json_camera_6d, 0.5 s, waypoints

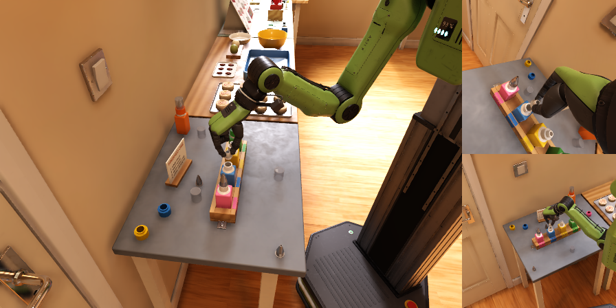R -11 -6 784, 2 75 66, -95 22 -22, 3, tips 15 32 124, 16 56 126, 7 45 62, -10 43 56. Base. Camera 657, -2 -76 -65
{"arm": {"position": [-0.011, -0.006, 0.784], "rotation": [0.308, 0.618, -0.723, -0.951, 0.220, -0.217], "gripper": 0.003, "thumb": [0.015, 0.032, 0.124], "index": [0.016, 0.056, 0.126], "middle": [0.007, 0.045, 0.062], "ring": [-0.010, 0.043, 0.056]}, "base": [0.000, 0.000, 0.000]}

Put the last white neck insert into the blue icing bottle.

{"arm": {"position": [-0.011, 0.005, 0.791], "rotation": [0.306, 0.617, -0.725, -0.952, 0.215, -0.219], "gripper": 0.000, "thumb": [0.016, 0.046, 0.119], "index": [0.018, 0.042, 0.120], "middle": [0.007, 0.045, 0.062], "ring": [-0.011, 0.043, 0.056]}, "base": [0.000, 0.000, 0.000]}
